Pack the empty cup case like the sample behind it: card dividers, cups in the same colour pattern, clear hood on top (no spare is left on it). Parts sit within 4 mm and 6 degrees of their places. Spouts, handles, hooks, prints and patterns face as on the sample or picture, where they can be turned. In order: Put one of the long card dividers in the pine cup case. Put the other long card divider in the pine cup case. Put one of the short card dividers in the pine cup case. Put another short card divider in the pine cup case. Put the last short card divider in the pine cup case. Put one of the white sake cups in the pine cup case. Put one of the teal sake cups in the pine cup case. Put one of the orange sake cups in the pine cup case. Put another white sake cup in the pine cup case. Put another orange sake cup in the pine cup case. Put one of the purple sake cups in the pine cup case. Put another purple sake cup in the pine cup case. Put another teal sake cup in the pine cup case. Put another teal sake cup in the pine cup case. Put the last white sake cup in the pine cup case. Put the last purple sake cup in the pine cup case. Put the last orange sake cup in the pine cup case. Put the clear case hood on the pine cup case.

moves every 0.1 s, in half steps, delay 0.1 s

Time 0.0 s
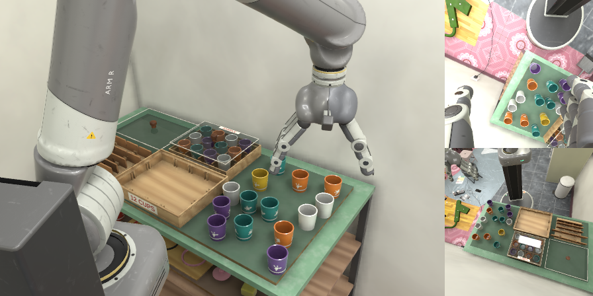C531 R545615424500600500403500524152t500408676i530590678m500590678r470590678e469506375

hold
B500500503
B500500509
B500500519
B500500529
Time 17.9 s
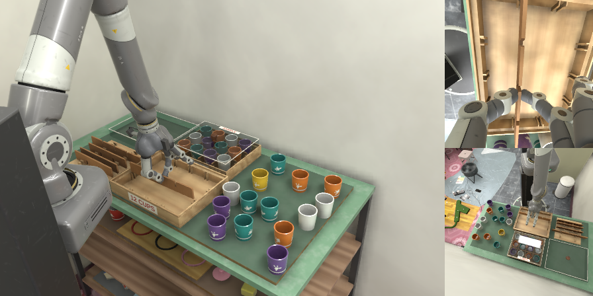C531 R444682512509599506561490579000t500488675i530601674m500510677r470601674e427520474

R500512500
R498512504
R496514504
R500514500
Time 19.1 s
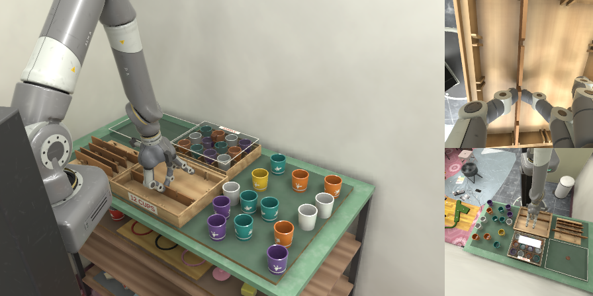C531 R444691512506599509561489578000t500489675i530601674m500511677r470601674e430527482

Rt500515493i500506497m500476488r500506497
Rt500505498i500502499m500492497r500502499
Rt500499500i500499500m500501500r500499500
Rt500498500m500502500
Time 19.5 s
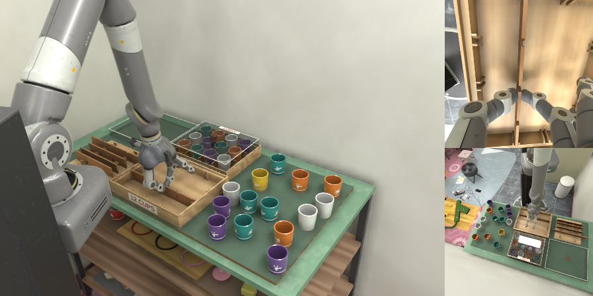C531 R444691512506599509561489578000t500488675i530604673m500511677r470604673e430527482

R500502500t500497500i500498501m500503500r500498501
Rt500497500
Rt500496500i500505498m500502500r500505498
Ri500507496r500507496
R500498500t500497500i500513491r500513491
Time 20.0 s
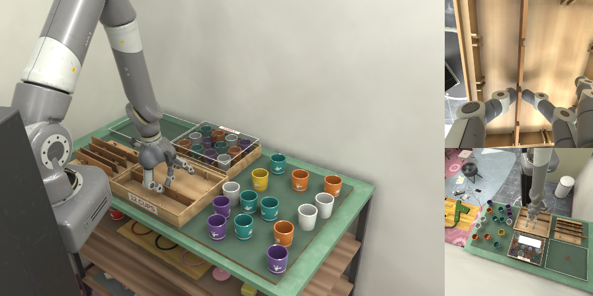C531 R444691512506599508561489578008t500484675i530604673m500515678r470604673e430527482

R500486500i500508494m500501500r500508494
R500474500i500513490r500513490
R500462500500498500500i500510492r500510492
R496456506500492500500
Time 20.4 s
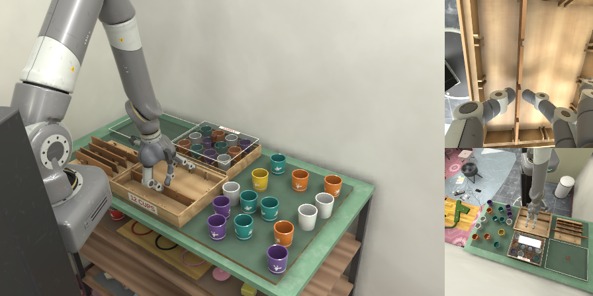C531 R444687512506599509561489578011t500482676i530613667m500516678r470613667e430523477

R482470523500470500500e510484471
R467490540500446500500i500505496r500505496e519502493
R456500555500428500500e526514506
R447502564502416500500i500505496r500505496e535520509
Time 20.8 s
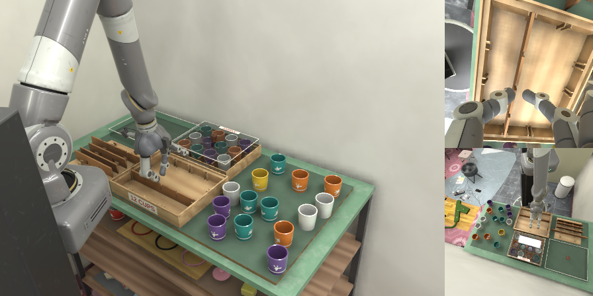C531 R440682517505599510542489590011t500482676i530616664m500516678r470616664e432522474

R445500568504410500500i500505496r500505496e545528509
R445500568502410500500i500505496r500505496
R445500568502410502500
R445500568502410502500
